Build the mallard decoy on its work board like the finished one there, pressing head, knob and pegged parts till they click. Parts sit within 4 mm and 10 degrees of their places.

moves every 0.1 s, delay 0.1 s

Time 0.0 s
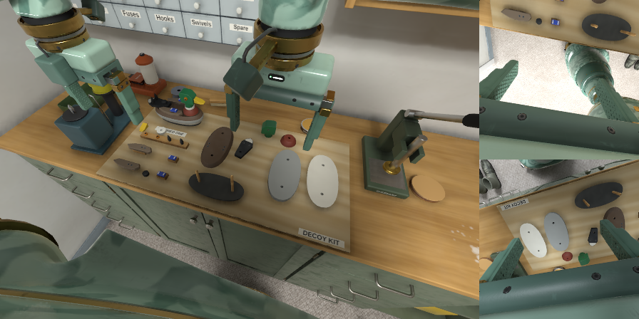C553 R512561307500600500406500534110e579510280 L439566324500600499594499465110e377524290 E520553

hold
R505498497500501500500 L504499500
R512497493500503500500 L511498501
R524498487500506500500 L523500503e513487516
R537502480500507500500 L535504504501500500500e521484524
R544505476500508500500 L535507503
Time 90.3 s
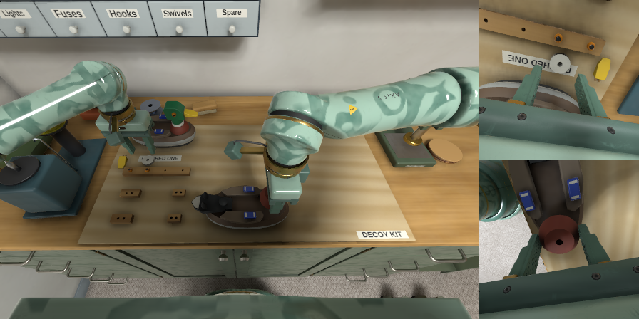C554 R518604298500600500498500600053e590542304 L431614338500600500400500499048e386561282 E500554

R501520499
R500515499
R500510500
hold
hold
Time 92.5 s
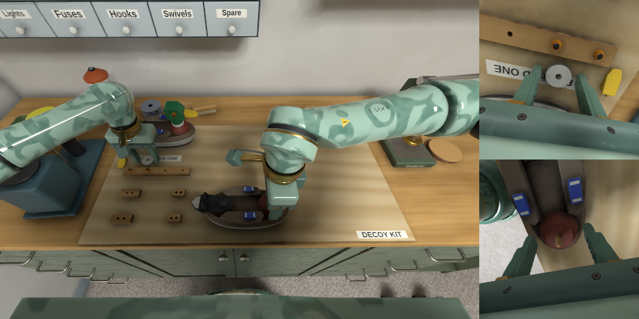C554 R518607298500600500500500600066e590545303 L430626338500600500400500498048e387566281 E500554

R506477527500521501500
R509483540500526501500
R510488547500528501500
R511492549500527501500 L500498500
R511495549500526500500 L500490500
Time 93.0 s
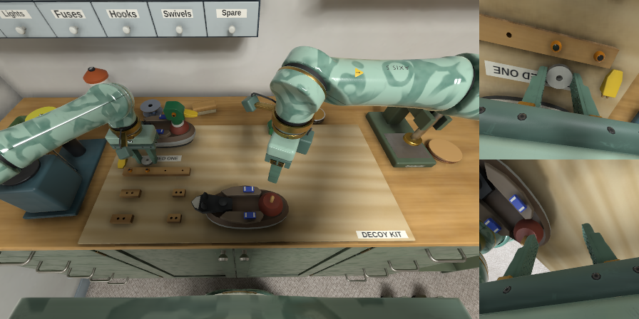C554 R522597317498600500542501591063e593540302 L430626338500600500400500498034e387567280 E500554

R511497549500526500500 L502481499500502500500
R511500549500526501500 L509479495500507500500
R511502549500526501500 L519482491500512500500
R511503550500526501500 L530484486500516500500
R511504550500526500500 L537483483500517500500
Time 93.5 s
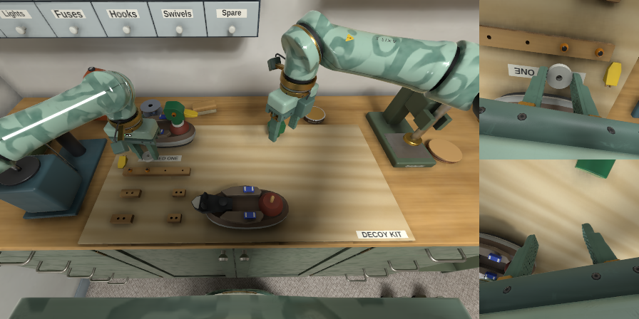C554 R527596343496600499580504561063e591541303 L436617336500600501401500511034e387564282 E500554

R511507549500527500500 L541484480499518500500
R510509546500527500500 L543484480499518500500
R508510534500523500500 L545485479500517500500
R505510520500517500500 L545485479500517500500
R502506509501509500500 L546486478500518500500
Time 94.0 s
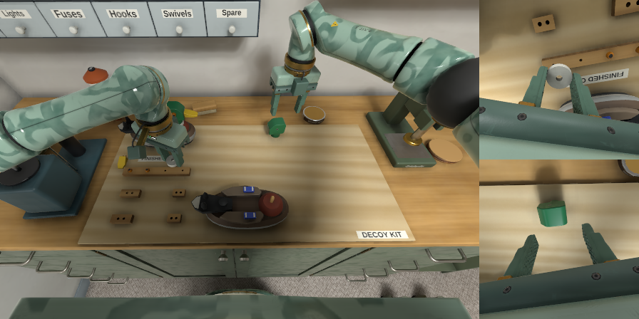C554 R532600365495600498598505519063e578543307 L458609325500600501409499542034e395561289 E500554

L546486478500518500500
L546487478499517500500
L546487478499517499500
L546488478500518499500
L546488478500518499500e541497514
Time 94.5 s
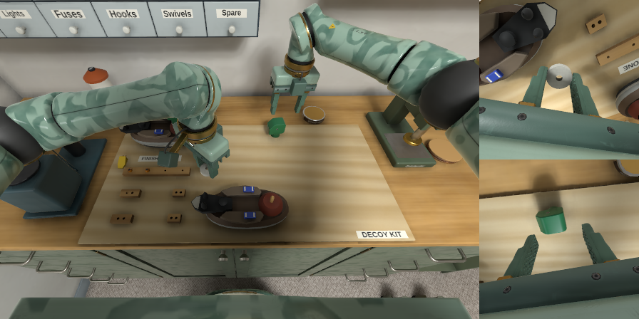C554 R532602367495600499599505514063e576544307 L483602314500600500428500570034e411558300 E500554

L546489478500518500500e544497512
L545490479500517500500e545496509
L544491479500517500500
L542493480500518499500
L537496482500517499500
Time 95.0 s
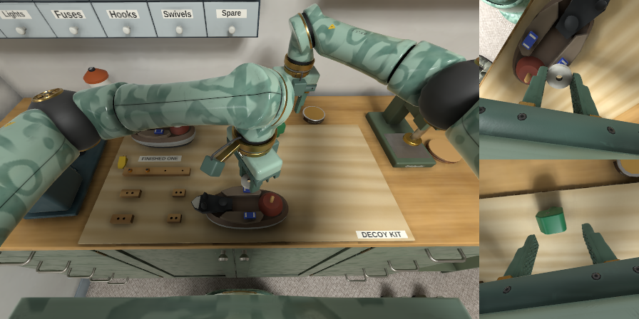C554 R532602367495600499599505514063e576544307 L507597303499600500455499589034e434555306 E500554

L530500485500515499500
L517505491500510500500
L506509496500505500500
L501507499
hold
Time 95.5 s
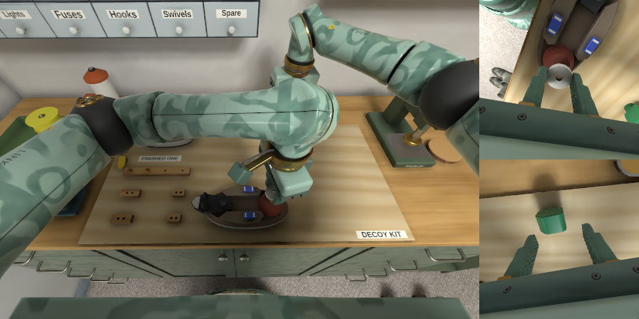C554 R532602367495600499599505514063e576544307 L518599298500600500473500596034e448557306 E500554

hold
hold
hold
L499500500
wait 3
L500502499
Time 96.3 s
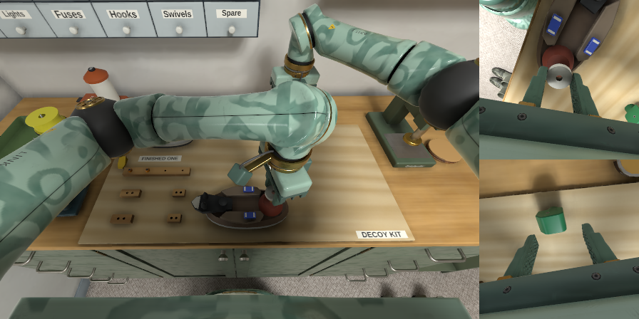C554 R532602367495600499599505514063e576544307 L518599298500600500473500596034e447558305 E500554

L500504498500500499500
L500506498
L500508499
L500512500e501514496
L500516500
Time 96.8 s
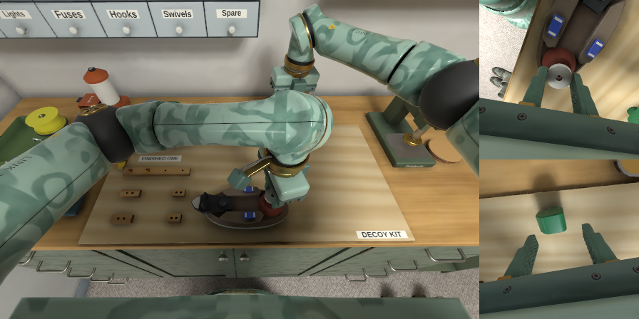C554 R532602367495600499599505514063e576544307 L518603298501600500473500596034e447561305 E500554

L500514499
L500509499
hold
L500501500
hold
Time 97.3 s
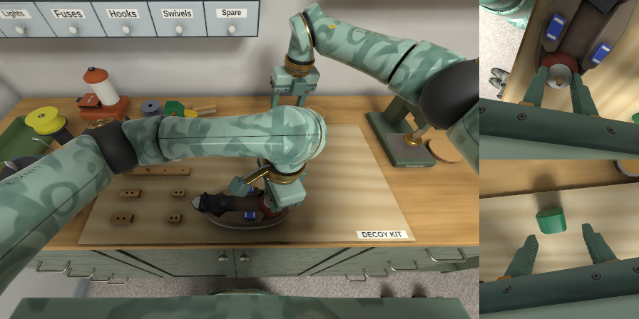C554 R532601367495600499599505514063e576544307 L518608298501600500473500596033e447566303 E500554

hold
L500500500
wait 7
R495504499 L500500499500500500511
R490510500
R489513500
R490513499 L500497500
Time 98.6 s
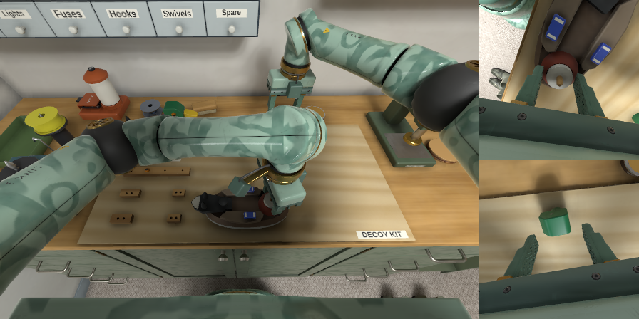C554 R530604367495600499599505514063e574545308 L518608297501600500473500596044e447566303 E500554

R494508499 L500488500
L500480500500499500500
L496478501500491500500
L491480502500482500500
L483487505500474500500
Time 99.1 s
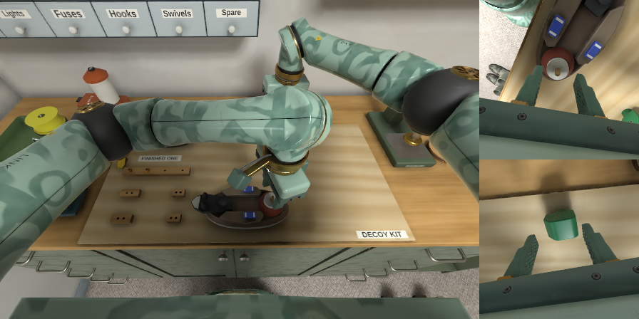C554 R528607367495600499599505514063e572547308 L516600298501600500464500593044e446560305 E500554

L477495509500468500481
L472499510500466500500e471490502
L469500511500465500500e469492500
L468501511499465500500
L468502511499465500500
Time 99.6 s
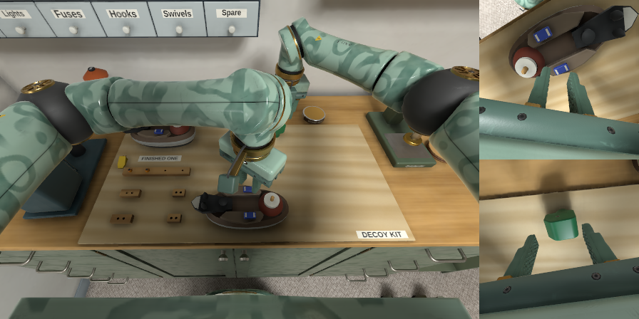C554 R528607367495600499599505514063e572547308 L503598303501600501418500557025e433552307 E500554

L468502511500466501500
L467502512500466501500
L467503512500465500500
L466504512500465500500
L466504511500466500500
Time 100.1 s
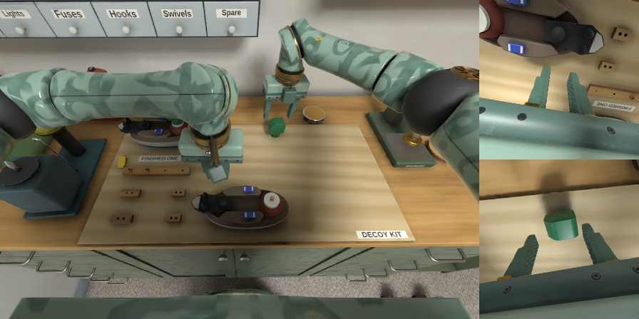C554 R528607367495600499599505514063e572547308 L485600309500600500400500495025e415547304 E500554

L467504512500466501500e471497488
L467504512500466501500
L467504512500465500500
L466505511500465500500
L466505511500466501500
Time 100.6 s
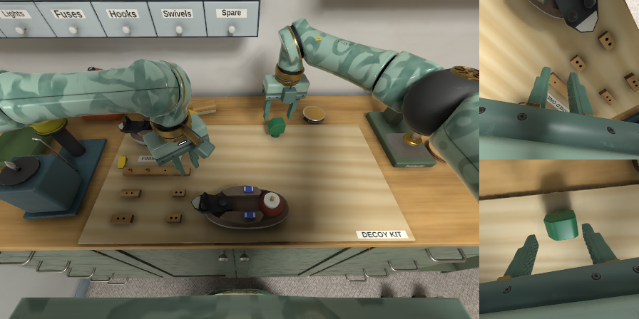C554 R528607367495600499599505514063e572547308 L468602316500600500423500436025e400545297 E500554

L467505512500466501500
L468506512500465500500
L468506511500466500500
L468506510501466500500
L469507510501465501500
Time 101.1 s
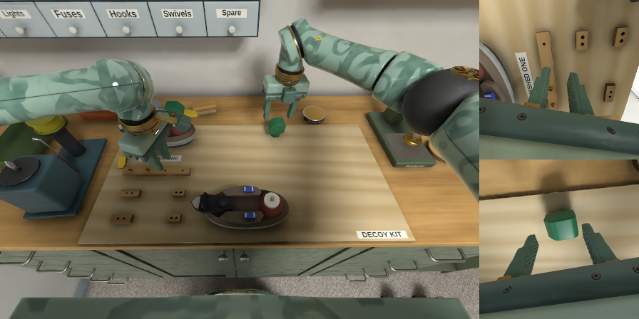C554 R528607367495600499599505514063e572547308 L450605322500600499477499403025e388543289 E500554

L470508510500465501500
L473508510500466500500
L476508508500467500500
L482508506500473500500
L490506503501480500500
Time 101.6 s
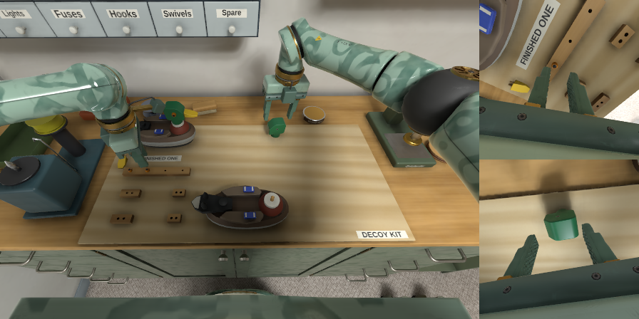C554 R528607367495600499599505514063e572547308 L436610327500600499539499408025e381543282 E500554

L496503501501489500500
L499501500
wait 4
L501499499
R501499499
L501499499
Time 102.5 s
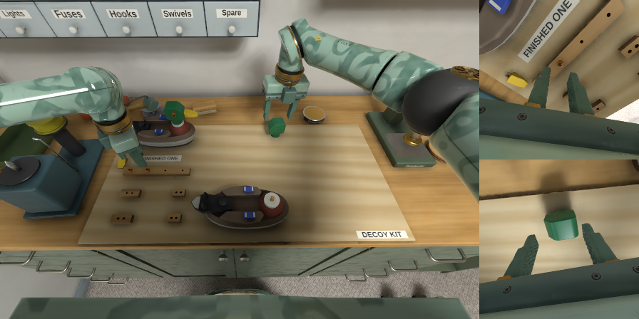C554 R528607367495600499599505514063e572547308 L434611328500600500551500414025e380543281 E500554

hold
hold
hold
R499507499 L500507499
R499515499499500500500 L500514498
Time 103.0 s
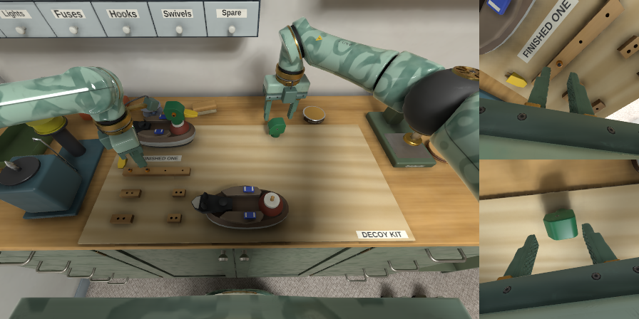C554 R528607367495600499599505514063e572547308 L434612327500600500551500414025e381543281 E500554

R499521499 L499519499500499500500
R500522499499501501500 L499521499
R500521499 L500519499
R500516499500500500500 L500515499
R500509499 L500508500
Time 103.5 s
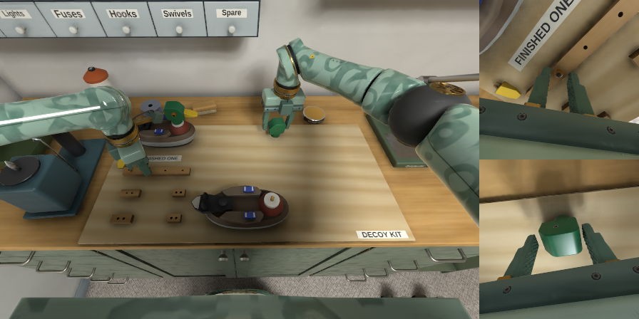C554 R528618366494600497599506513063e570553307 L434622327500600500552500414025e381548281 E500554

R501502500501500500474 L500502500500500500475
hold
R500499499500500500500
hold
R500499500
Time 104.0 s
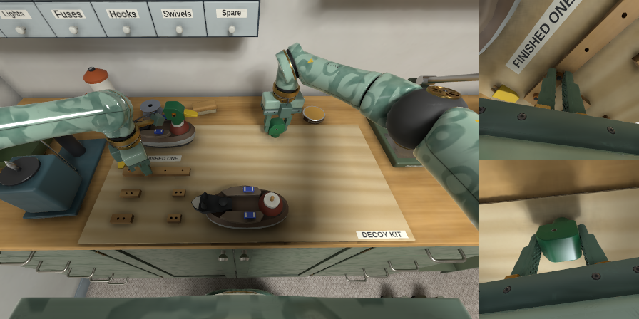C554 R528620366494600498599506514050e569554307 L434623327500600500552500414011e382549281 E500554

hold
R500498499 L500498499
R498493498500504502500 L500490499
R496486497500510505500 L502481500502501498500
R489481493498518511500 L513474502505503494500
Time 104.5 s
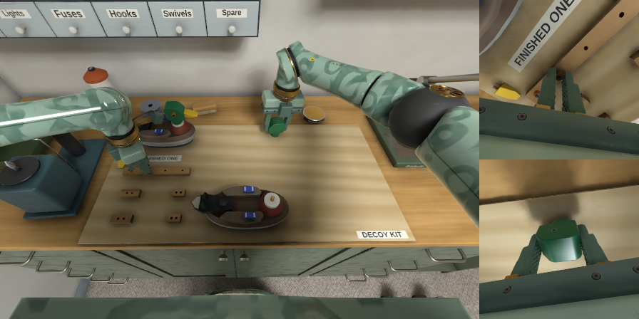C554 R527618366492600498599508509050e570554307 L434620327500600500551500414011e382548281 E500554

R483479488497525515500 L526472504508505489500
R479478484495528517500 L536471506510507487500
R477478483494528518500 L541471507510507486500
R476479482492528518500 L544470507511507486500
R476479482489527518500 L545471507512507486500
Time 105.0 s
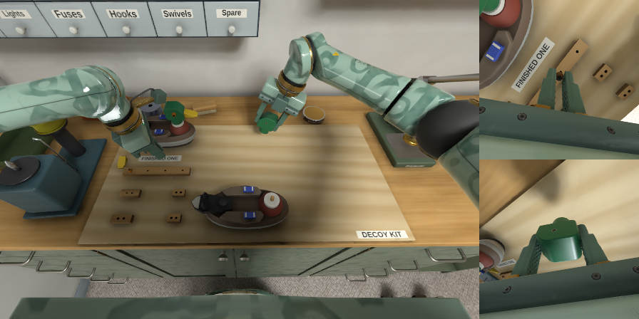C554 R517607359465594501587533463050e582557304 L450605330521597515543504410011e380546280 E500554

R475480481487526518500 L546471507512507486500
R475481481486526518500e507526488 L547472508512506486500
R476482481485525518500 L547473508513506487500
R477485483484523518500 L547474508513506487500
R482491487486518515500 L546475509513506487500
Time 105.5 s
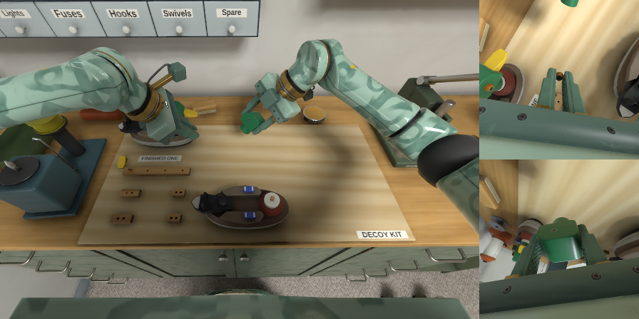C554 R504596349437578503546540420050e588569297 L475590335546583531534516407011e384547285 E500554

R488497491489512511500 L544478509513505488500
R495500496494507506500 L537486509512504490500
R499500498 L530495509510503491500
L522504509507502494500
L515510508
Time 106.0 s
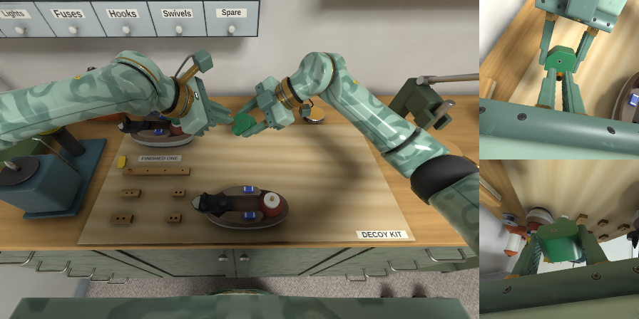C554 R500595346428569504527533410050e588576293 L495583340563565542531529409011e392553291 E500554

L508509505
hold
hold
hold
hold
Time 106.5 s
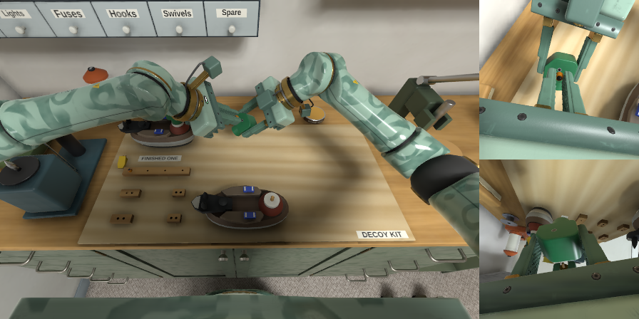C554 R500595346428569504527533410050e588576293 L498586342564564543531530410011e396557292 E500554

L502504501499501500500
L504507503
L506508503499501500500
L506506503
L506505503
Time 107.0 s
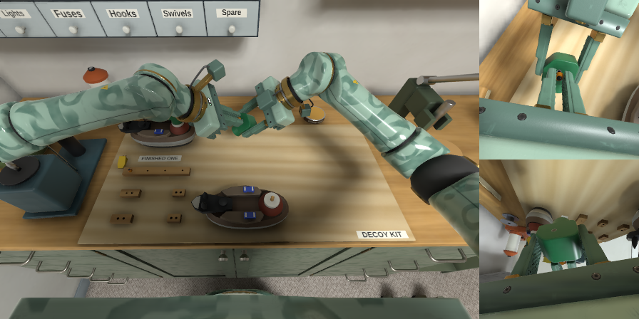C554 R500595346428569504527533410050e588576293 L500588343564565541530529409011e397558293 E500554

L506505504
L506506503
R499499499 L507507503
L508508504
L508509504
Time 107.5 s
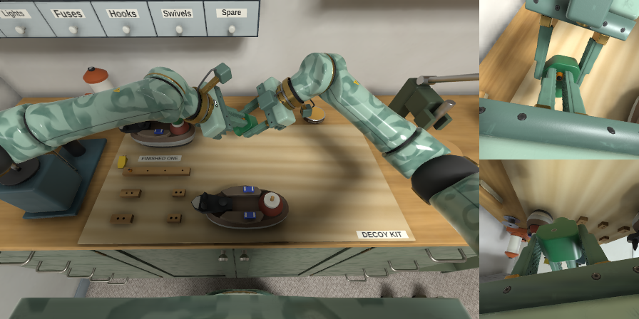C554 R502596347429570504527533409050e588576293 L502591345564564542530529409011e400559294 E500554

L507508503
hold
R493493495500498502500
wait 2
L505506502500500500511
hold
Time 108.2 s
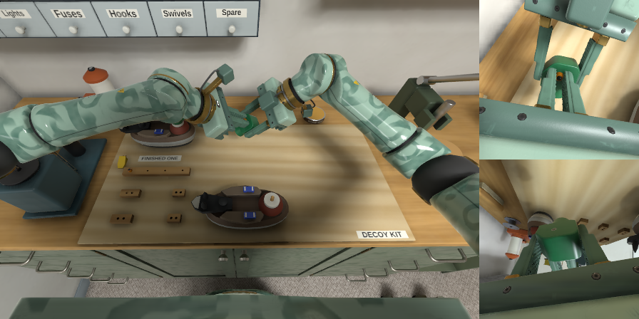C554 R502597347429570505527533409050e588576293 L503591345564564541530529409011e401560295 E500554

hold
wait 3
L504505499
L499500496
L493494492
L489489490
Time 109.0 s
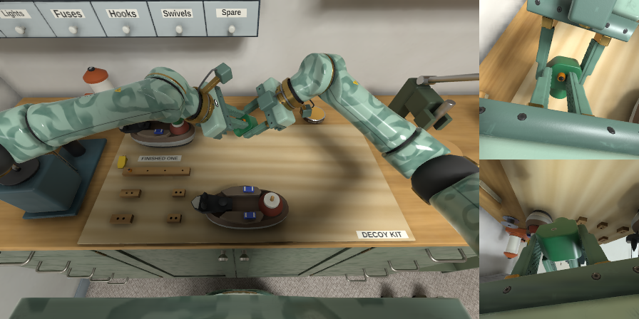C554 R501596346428570503527533410050e588576293 L502590345564564542530529409022e400559294 E500554

R499498499501499500500 L484486490499500501500
R500500499506495500500 L477489490496499504500e483480494
R500500500511489499500 L470495490492497506503
R500499499517482499500 L460503489489496509500
R500499499522477499500 L452509489488496511500
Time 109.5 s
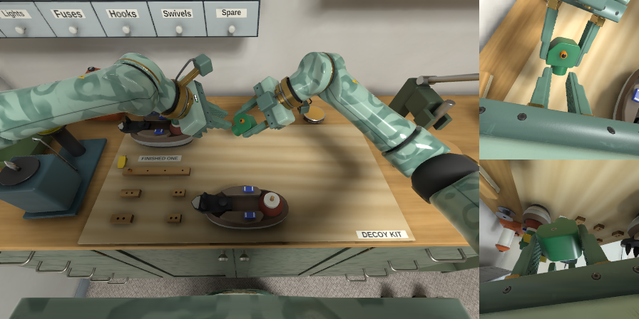C554 R500595346428569503538543418050e588576293 L490586339559571538531524408025e392552291 E500554

R500499499524475499500 L447513490488495512500
R500499500524475499500 L446515490488495512500
R501499500524475499500 L446516490488495512500
R501499500524475499500 L446518490488494513500
R501499500525475499500 L446518491488494513500
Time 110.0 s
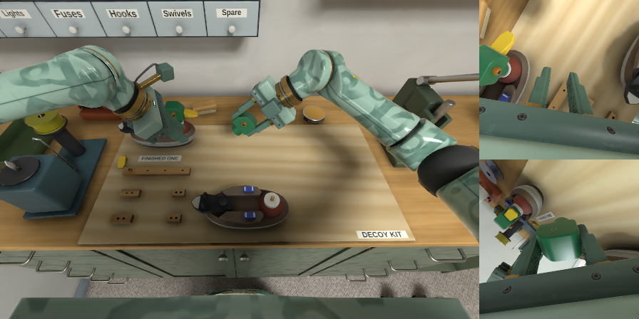C554 R500595346428569500566568468050e589572295 L462594334539589525536511407025e381546282 E500554

R500500500525475500500 L445518491488494513500
R500500500524475500500 L446519490489494513500
R500499500524474500500 L447520490490493514500
R500499500524474500500 L448521491490493514500
R500500500524475500500 L453520492490494514500
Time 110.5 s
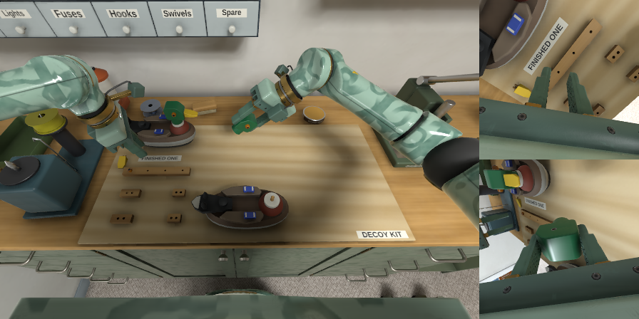C554 R500595346428570498565568532050e590569296 L435604329515598510545502411025e375543274 E500554

R500500500524475501500 L466517494492495511500
R500500500524474501500 L480513496494496508500
R501500499524474501500 L491507498497498505500
R501500499524475501500
R500499500525475501500
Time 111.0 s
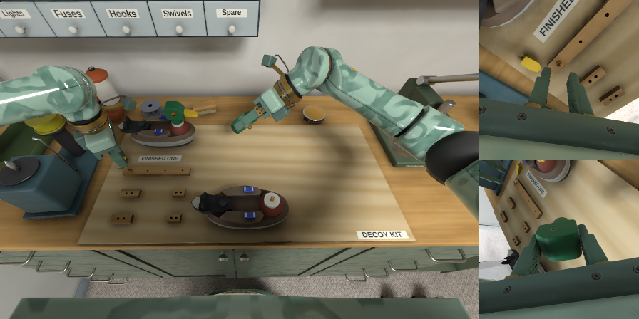C554 R500595346428570496536543583050e590567297 L422611327500600499551499414025e375544274 E500554

R500499500525474501500
R500500499524474502500
R500500499524474502500
R500500500524475502500
R500500500523476502500
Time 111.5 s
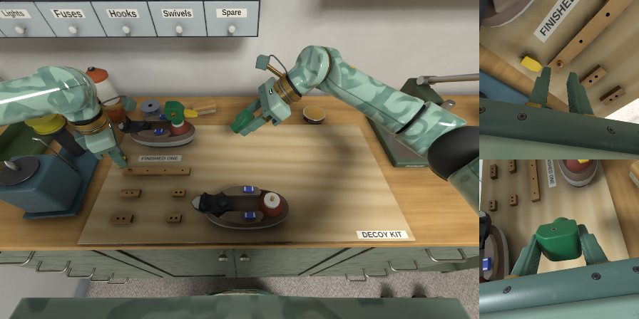C554 R500595347429570493491500600050e590565298 L422611327500600500551500414025e375544274 E500554

R500500499519480502500
R500500499514485501500
R501500499508491500500
hold
R500499500
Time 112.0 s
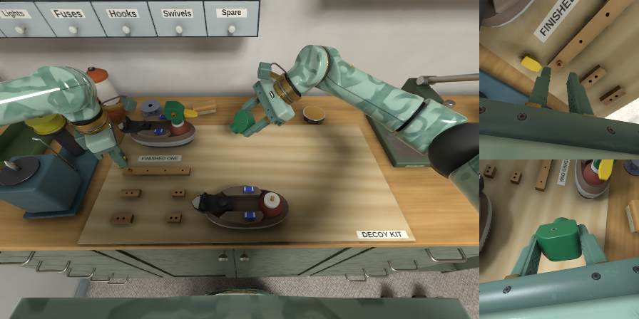C554 R500596346429570492464474590050e590563299 L422611327500600500551500414025e375544274 E500554

hold
L500501499
L500507499
L499514499500499500500
L499518499
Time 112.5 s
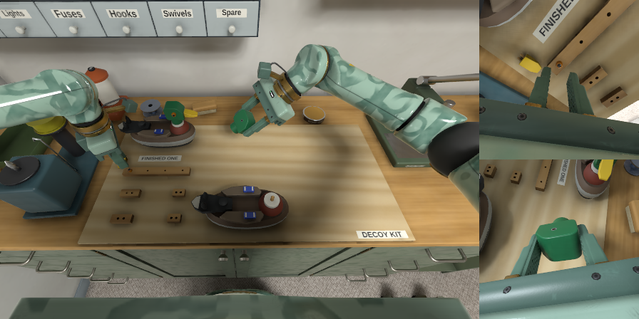C554 R500596347429570492464474590050e589563299 L422613327500600500551500414025e375544274 E500554

L500520499
L500518499
L500515499
L500508499
hold
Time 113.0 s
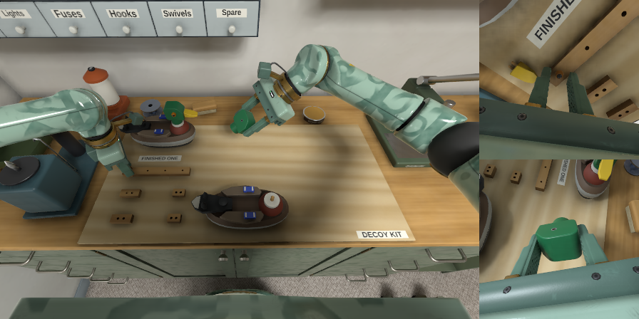C554 R500596347429570492464475590050e589563299 L421623327500600499552499414025e376549274 E500554

L500500500501500501500
L500500500501500501475
L501499499500500500500
hold
L500499500
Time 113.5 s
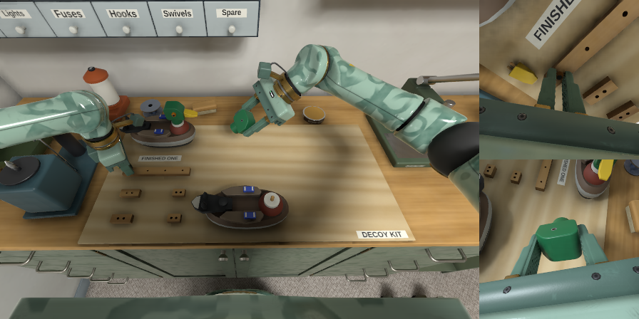C554 R500596347429570492464475590050e589563299 L421623327500600500552500414011e376549274 E500554

L500498500
L500491500
L502482500501501499500
L512477501504503495500
L524475503506504491500e496491496
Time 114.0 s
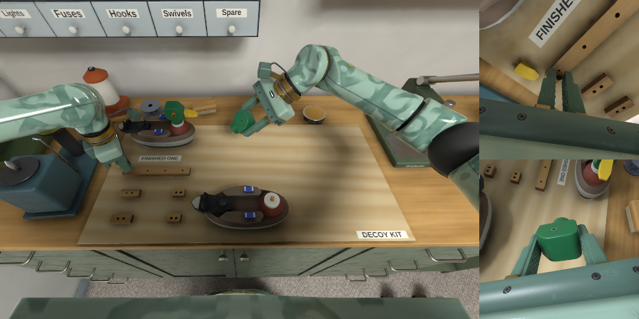C554 R500596347429570492464475590050e589563299 L422618327501600501551500414011e376547274 E500554

Re500504499 L536474505508505488500e500493499
L544473506509506487500e501495503
L548473507510507487500
L548474507510507487500
L549475507511506488500
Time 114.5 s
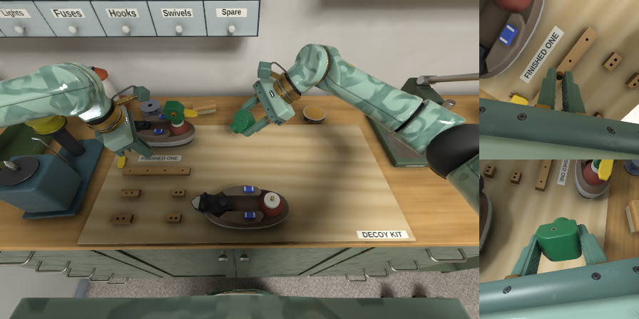C554 R500595347429570492464475590050e589564299 L443604330523596516542505409011e376544275 E500554

L549475506511505488500
L550475506511505488500
L550476507511506488500
L550477508511506488500
L550477508512505489500
